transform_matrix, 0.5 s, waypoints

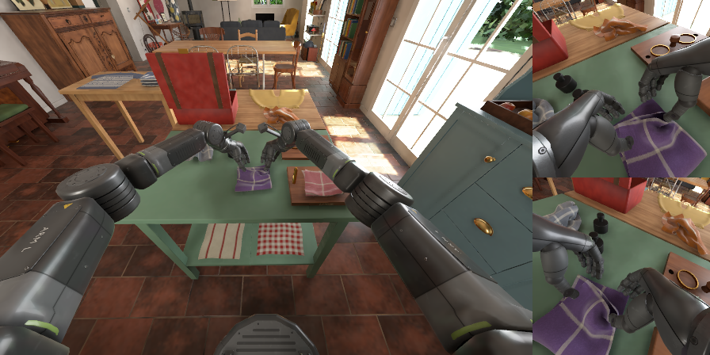R 683 5 39, -21 35 -91, 97 16 -16, 45, tips 15 17 125, 21 77 126, 4 77 125, -13 78 122, -27 79 109. L 681 86 39, -19 -37 -91, -98 10 16, 45, tips 15 -16 124, 21 -77 126, 4 -77 125, -13 -77 121, -28 -80 109. Base. Head 0 40. Camera 126 1 527, 70 0 -71, 0 -100 0
right matrix: -0.086 0.974 -0.210 0.683 0.924 0.157 0.350 0.005 0.374 -0.164 -0.913 0.039; gripper: 0.045; thumb: 0.015 0.017 0.125; index: 0.021 0.077 0.126; middle: 0.004 0.077 0.125; ring: -0.013 0.078 0.122; little: -0.027 0.079 0.109
left matrix: -0.033 -0.981 -0.190 0.681 -0.925 0.102 -0.366 0.086 0.378 0.163 -0.911 0.039; gripper: 0.045; thumb: 0.015 -0.016 0.124; index: 0.021 -0.077 0.126; middle: 0.004 -0.077 0.125; ring: -0.013 -0.077 0.121; little: -0.028 -0.080 0.109
base: 0.000 0.000 0.000
head: -0.001 0.699

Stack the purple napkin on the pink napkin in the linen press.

right matrix: -0.124 0.991 -0.044 0.684 0.923 0.132 0.361 0.005 0.364 0.005 -0.931 0.061; thumb: 0.015 0.016 0.125; little: -0.027 0.080 0.109
left matrix: -0.119 -0.992 -0.038 0.682 -0.926 0.125 -0.357 0.087 0.359 -0.008 -0.933 0.061; gripper: 0.046; index: 0.021 -0.077 0.125; little: -0.028 -0.079 0.110
